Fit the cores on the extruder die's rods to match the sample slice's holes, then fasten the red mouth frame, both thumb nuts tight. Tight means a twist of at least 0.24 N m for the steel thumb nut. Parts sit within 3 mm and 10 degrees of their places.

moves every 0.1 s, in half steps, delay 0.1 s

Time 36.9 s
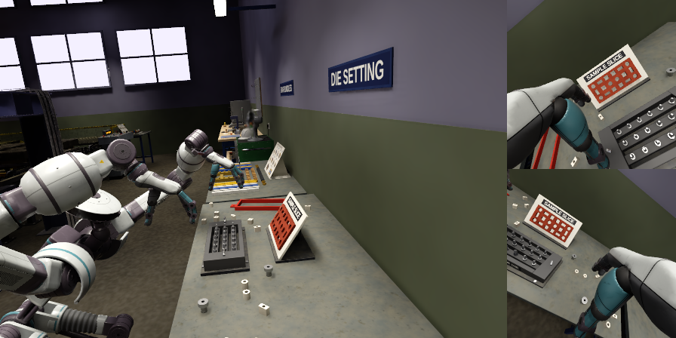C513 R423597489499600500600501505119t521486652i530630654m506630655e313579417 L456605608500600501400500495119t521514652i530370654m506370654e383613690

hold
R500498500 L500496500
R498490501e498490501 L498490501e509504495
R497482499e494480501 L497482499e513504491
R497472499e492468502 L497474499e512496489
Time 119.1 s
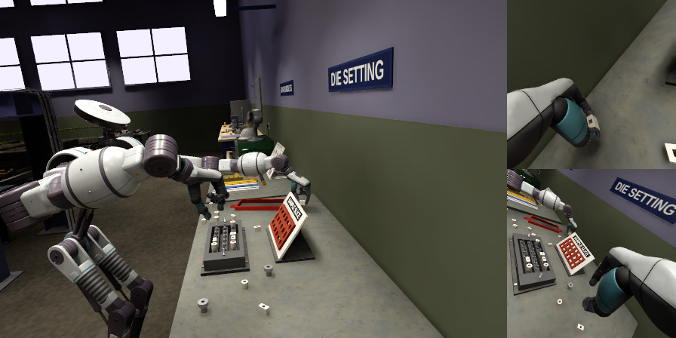C513 R461586475514598514569480570016t521533653i523584655m509554593e331568460 L553650672505600499409505542013t521466653i523419655m509446580e424604725

L413476431499526503500e475510543
L413476431497526504500e480506535
L413476431497526504500
L411480432499526503500
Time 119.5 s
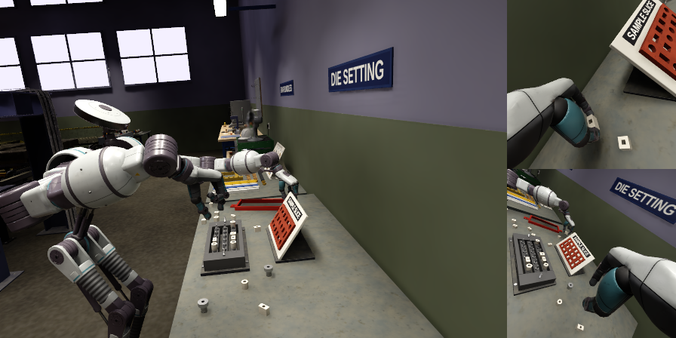C513 R461587475514598514569480570016t521533653i523584655m509554593e331568460 L535644658504600498418505558014t521466653i523419655m509445579e418606736

L411480432499526503500
L410482430497526504500
L412484429497526504500
L412486429499526503500e495500507
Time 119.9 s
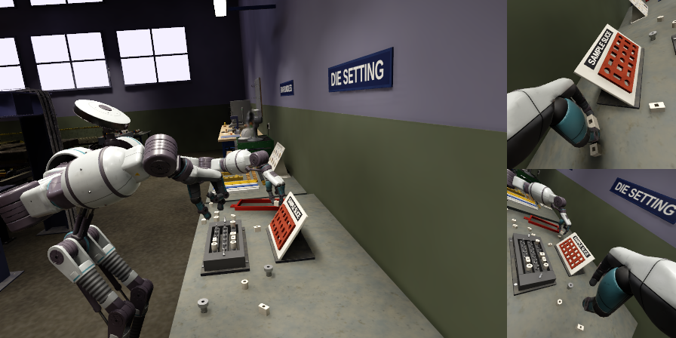C513 R461586475514598514569480570016t521533653i523584655m509554593e331568460 L515640644504600497430505572014t521466653i523419655m509445579e415607741

L412484429499526503500e497498504
L410484430499526503500e500502500
L410488430499526503500e502506495
L410490430499526503500e505506488
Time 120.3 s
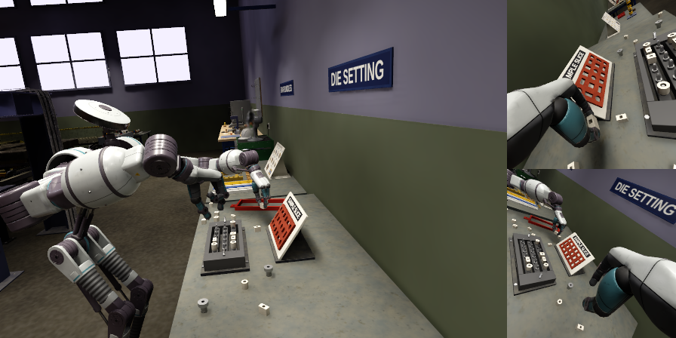C513 R461587475514598514569480570016t521533653i523584655m509554593e331568460 L496637630503600497445504583014t521466653i523419655m509445579e414607742

L411490428499526503500e506506486
L411492428499524503500e510508481
L411492428499524503500e511508478
L410492430499526503500e512508475
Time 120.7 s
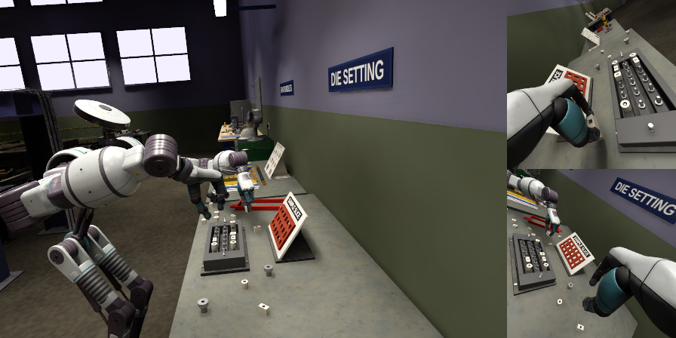C513 R461587475514598514569480570016t521533653i523584655m509554593e331568460 L477635616502600497460504592014t521466653i523419655m509445579e415609739

L410494430498526501500e513510470
L410498430498526501500e514512467
L410502430499526503500e516512462
L413506431499524503500
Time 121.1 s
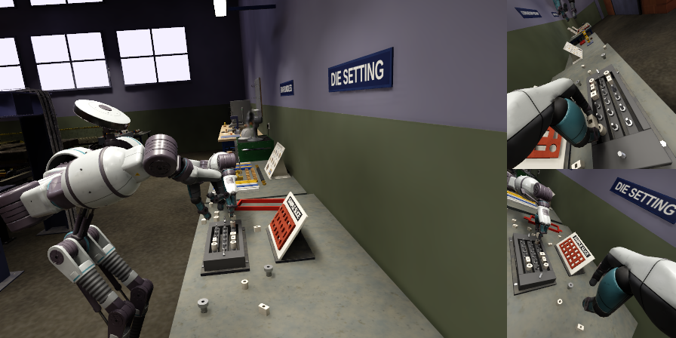C513 R461586475514598514569480570016t521533653i523584655m509554593e331568460 L458634601502600496479504598014t521466653i523419655m509445579e418611733

L425518441499520503500
L441526454500516500500
L468522474
L489512492
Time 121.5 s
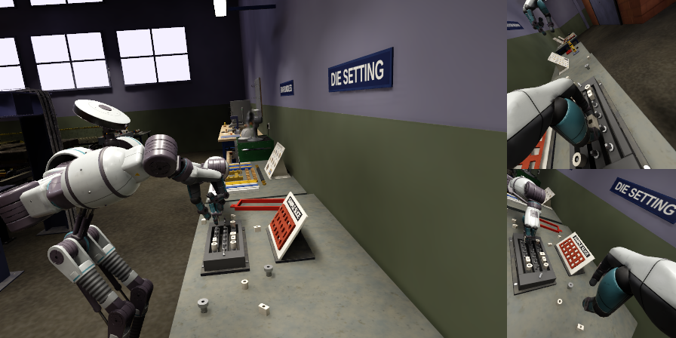C513 R461587475514598514569480570016t521533653i523584655m509554593e331568460 L443638590501600496492504600014t521466653i523419655m509445579e420614725

hold
hold
hold
hold
L501506502
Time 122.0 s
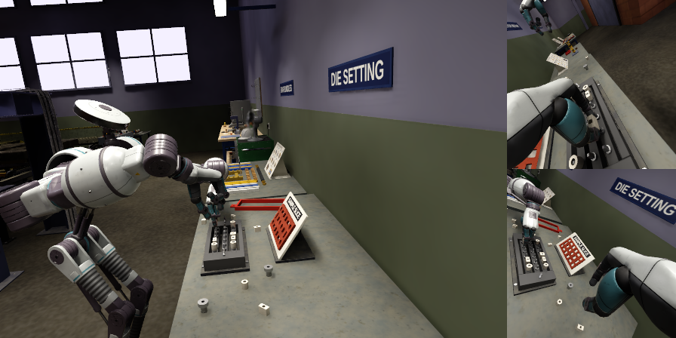C513 R461586475514598514569480570016t521533653i523584655m509554593e331568460 L443639590501600496492504600014t521466653i523419655m509445579e420615725

L502512504500498500500
L500520504
L499524503
L500526500
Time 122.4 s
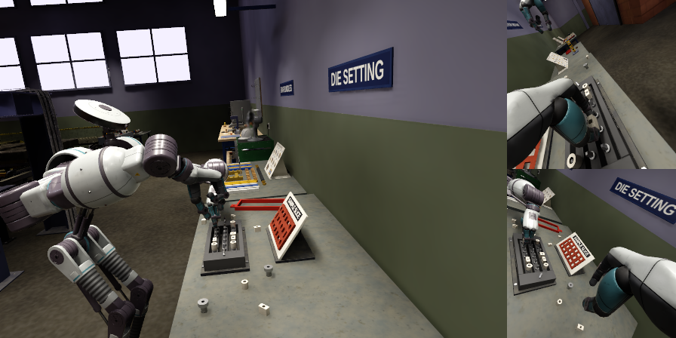C513 R461586475514598514569480570016t521533653i523584655m509554593e331568460 L443641590501600496491504600014t521466653i523419655m509445579e419617726

L500524500
L500516500
hold
hold
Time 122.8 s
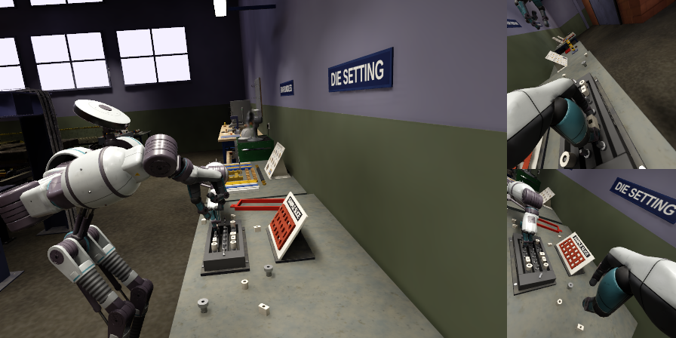C513 R461586475514598514569480570016t521533653i523584655m509554593e331568460 L443646590500600496491504600014t521466653i523419655m509445579e418619726

hold
L500500500t502493498i501507498
L500502500t499500500i500501500
Lt500501500i500499500
hold
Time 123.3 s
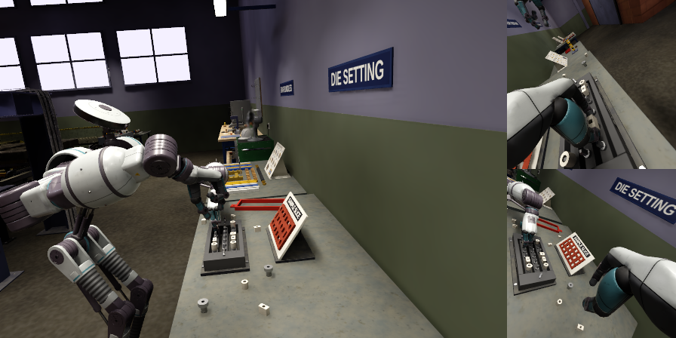C513 R461586475514598514569480570016t521533653i523584655m509554593e331568460 L443646590501600496491504600015t522467653i523418655m509445579e418619726

Lt500501500i500499500
Li500499500
Lt500505500i499496500m500500501
Lt500504500i499496500m500501506
